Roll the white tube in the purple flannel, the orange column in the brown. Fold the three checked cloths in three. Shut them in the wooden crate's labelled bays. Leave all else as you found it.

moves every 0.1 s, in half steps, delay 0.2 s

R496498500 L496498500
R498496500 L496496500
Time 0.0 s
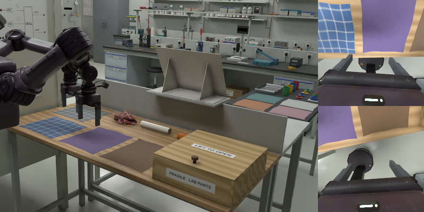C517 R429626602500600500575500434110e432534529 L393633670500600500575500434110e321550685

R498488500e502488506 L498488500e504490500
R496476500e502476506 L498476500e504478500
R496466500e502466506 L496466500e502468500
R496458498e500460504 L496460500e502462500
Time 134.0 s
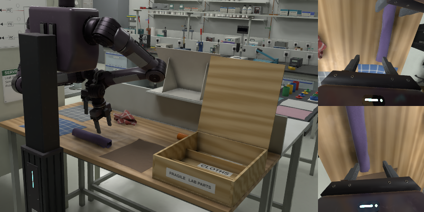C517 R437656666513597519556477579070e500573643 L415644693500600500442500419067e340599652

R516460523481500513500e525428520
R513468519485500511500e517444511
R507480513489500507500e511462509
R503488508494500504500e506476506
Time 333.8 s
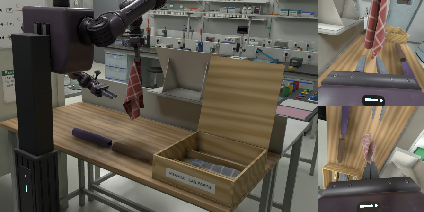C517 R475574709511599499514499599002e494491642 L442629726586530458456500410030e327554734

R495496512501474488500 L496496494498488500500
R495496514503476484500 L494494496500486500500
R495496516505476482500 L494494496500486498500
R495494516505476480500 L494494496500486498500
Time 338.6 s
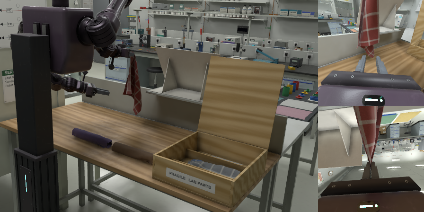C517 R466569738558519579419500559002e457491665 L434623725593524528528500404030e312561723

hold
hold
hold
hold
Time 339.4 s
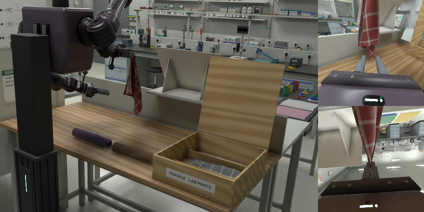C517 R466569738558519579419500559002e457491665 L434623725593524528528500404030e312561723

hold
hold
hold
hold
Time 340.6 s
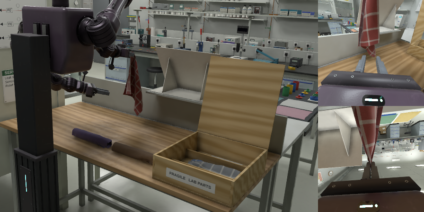C517 R466569738558519579419500559002e457491665 L434623725593524528528500404030e312561723

hold
hold
hold
hold
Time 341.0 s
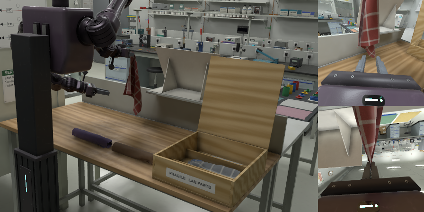C517 R466569738558519579419500559002e457491665 L434623725593524528528500404030e312561723

hold
hold
hold
hold
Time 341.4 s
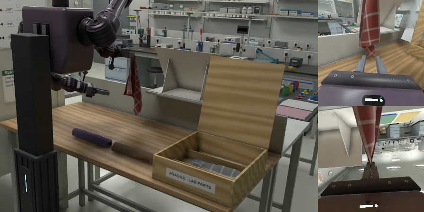C517 R466569738558519579419500559002e457491665 L434623725593524528528500404030e312561723

hold
hold
hold
hold
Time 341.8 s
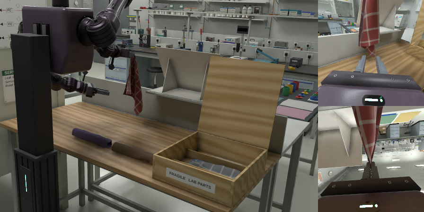C517 R466569738558519579419500559002e457491665 L434623725593524528528500404030e312561723

L500500498
R502498498 L502500500 B498500500
R504498502 L504498504 B497499500
R504498504 L504496506 B495498500
R504498506 L504498506 B494498500
R505498508 L505498510 B492498500
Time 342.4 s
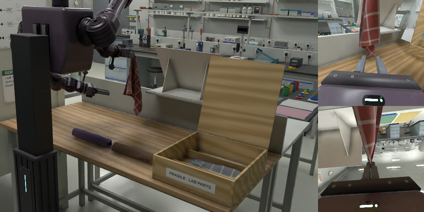C517 R466568739558519579419500559002e457491664 L434623725593524528528500404030e312561722

R505498512 L507498515 B491498500
R507500515 L507500517 B490498500
R509500517 L509498517 B489497500
R509500519 L510498521e511496509 B488497500
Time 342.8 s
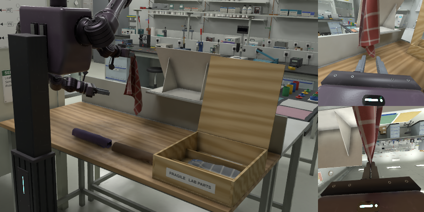C517 R466568738558519579419500559002e457492661 L434624725593524528528500404030e312561720

R511498519 L512498521e513494511 B487497500
R512498521 L510498521 B486497500
R510498523 L510498523 B485496500
R510498525 L510498525 B485496500
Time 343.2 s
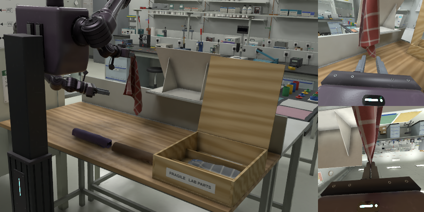C517 R466569738558519579419500559002e456492656 L434624725593524528528500404030e311560716

R512498525 L512498527 B485496500
R512498525 L512498529 B484496500
R510498525 L512500529 B484496500
R510498525 L512498525 B484496500
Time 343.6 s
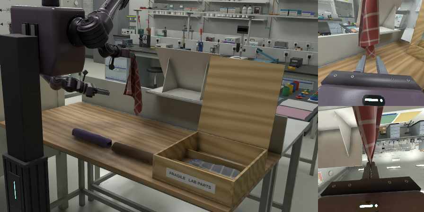C517 R466569738558519579419500559002e454493650 L434623725593524528528500404030e310560711

R510498525 L512496525 B485496500
R510498523 L510498525 B485496500
R512498523e492506505 L510498525 B486496500
R512498523 L510500523 B486496500
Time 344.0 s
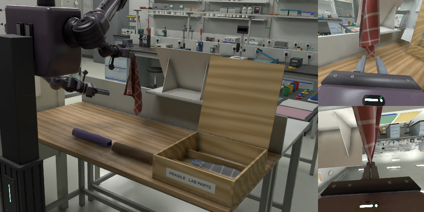C517 R466569738558519579419500559002e452495644 L434623725593524528528500404030e310560705

R508498521 L510498521 B487497501
R509498517 L509498519 B488497501
R507498517 L507498519 B489497500
R507500515 L509498517 B490498500
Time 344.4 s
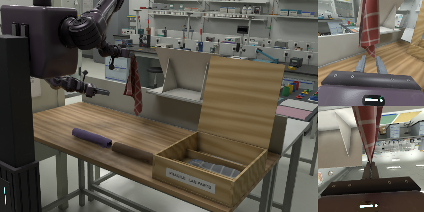C517 R466569738558519580419500559002e448496639 L434623724593524528529500404030e309560700

R507498511 L509498513 B491498500
R505498510 L505498510 B493498500
R506498506 L504498506 B494498500
R504498504 L504498504 B496499500
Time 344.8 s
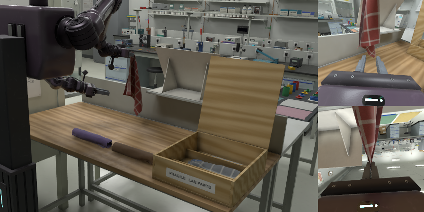C517 R466569738558519580419500559002e446497636 L434624724593524528529500404030e309561696

L502498502 B497499500
R500498498
L500500498
hold
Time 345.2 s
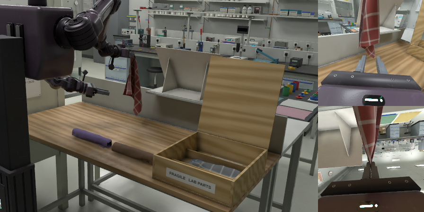C517 R466569738558519580419500559002e445498634 L434623724593524528529500404030e309561695

hold
hold
hold
hold
hold
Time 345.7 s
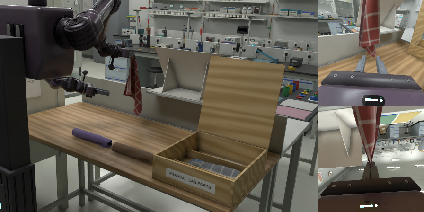C517 R466569738558519580419500559002e445498634 L434624724593524528529500404030e310561694

hold
hold
hold
hold
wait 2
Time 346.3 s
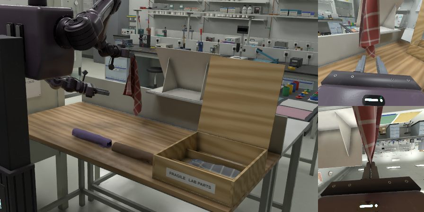C517 R466569738558519580419500559002e446498634 L434624724593524528529500404030e309561694

hold
L502496496500496500500
R500496496502502498500e508514505 L506494494500492500500
R500494498504504496500e511526509 L513492489500488500500
R502496498506506494500 L517490487500480500503
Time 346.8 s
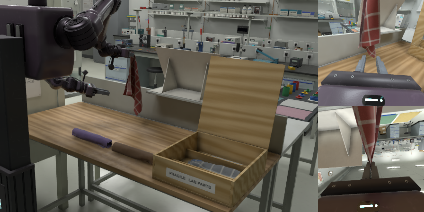C517 R466569738558518580419500559002e446498634 L434623724592524530531500405030e309561694

R500492498508508495500e499532514 L523486486502474498500
R498490498509510493500e501540516 L525484484502472498500
R500492498511510493500e497542516 L525484482502470500500
R500494498511510493500e493542514 L525484484502470500500
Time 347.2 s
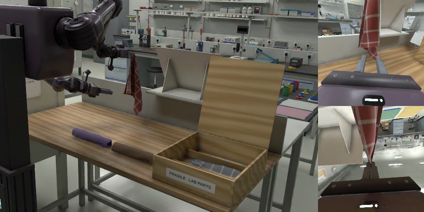C517 R466567739563512577422500563002e447503636 L438621722587523544545500411032e312565694

R500492498509510493500 L525484484500470498500
R498492498509510493500e495540510 L521486486500470498500
Re522538504 L513492489500482500500
Re542532495 L505496492500494500500
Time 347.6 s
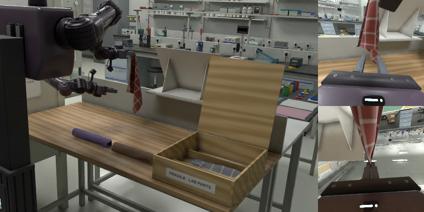C517 R466566739569504573427500569002e446511639 L444618719575523563564500423033e321573691

Re551530490
Re549530488
Re547530485
R498498496e541528487
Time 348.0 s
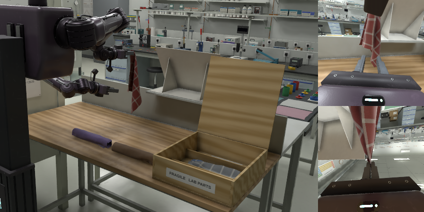C517 R466566739570502571429500570002e454518638 L445618718571523567568500427033e325576690

Re531522486
Re529520486
R500496496502502496500 L508494495502490500500
R500494496507506492500 L521488492502476500500
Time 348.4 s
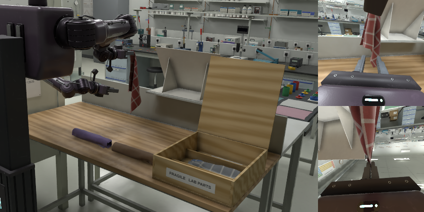C517 R466566739570502571429500570002e464524634 L445618718571523567568500427033e325576690

R498492498507510492500 L527486488502470498500
R498492498507510492500 L527486488502470498503
R500492498507510492500 L527486488500470500500e591526469
R498492498507510492500 L525488488500468500500
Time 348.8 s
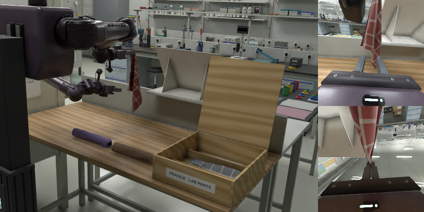C517 R466565740574496567433500574002e463528635 L449616717559521578580500440033e335582686

R498492498507510492500 L523488490502472500500
R498494496506508494500 L519488489502476500500e570522445
R498496496504506496500 L513490491500482498500e550520450
R498496496502504496500 L507494490500488500500e531512464
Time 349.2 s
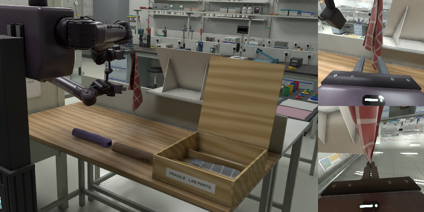C517 R465564740578489561439500579002e458531637 L454613716541521589591500458036e354587678

hold
hold
hold
R500498496
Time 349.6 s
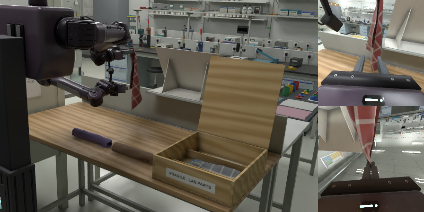C517 R465563740579486559440500580002e456533638 L456613714534521592594500465036e361590670

hold
L500498496
hold
R498496496
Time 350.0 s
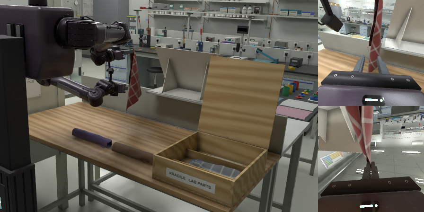C517 R465563740579486559440500580002e456533638 L456613715534521592594500465036e361590670

hold
R498498496
hold
hold
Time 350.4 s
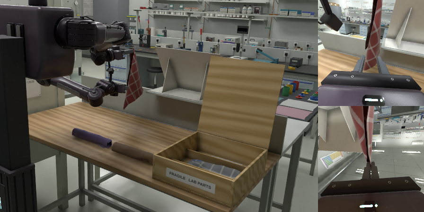C517 R465563740579486559440500580002e456532638 L456613715534521592594500465036e361590670

hold
hold
hold
hold
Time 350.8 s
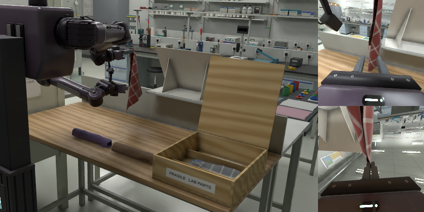C517 R465563740579486559440500580002e456533638 L456613715534521592594500465036e361590670

hold
hold
hold
hold
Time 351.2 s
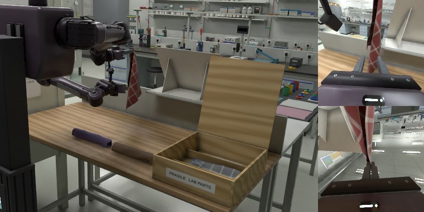C517 R465563740579486559440500580002e456533638 L456613715534521592594500465036e361590670

hold
hold
hold
hold
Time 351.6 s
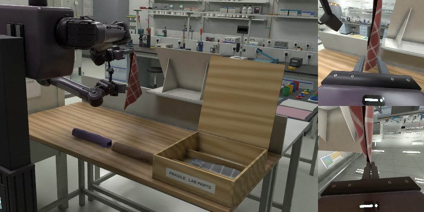C517 R465563740579486559440500580002e456533638 L456613715534521592594500465036e361590670

hold
hold
hold
hold
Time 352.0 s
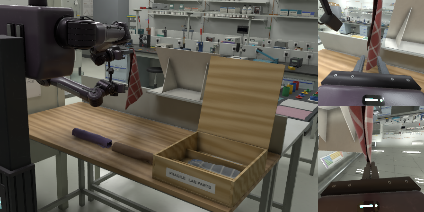C517 R465563740579486559440500580002e456533638 L456613715534521592594500465036e361590670

hold
hold
hold
hold
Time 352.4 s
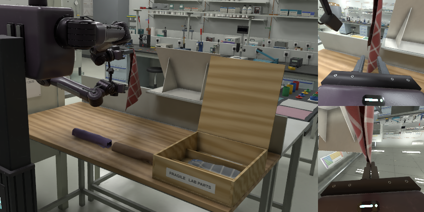C517 R465563740579486559440500580002e456533638 L456613715534521592594500465036e361590670

hold
hold
hold
hold
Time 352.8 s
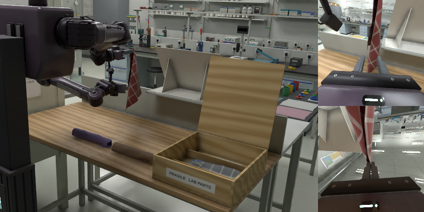C517 R465563740579486559440500580002e456533638 L456613715534521592594500465036e361590670

hold
hold
hold
hold
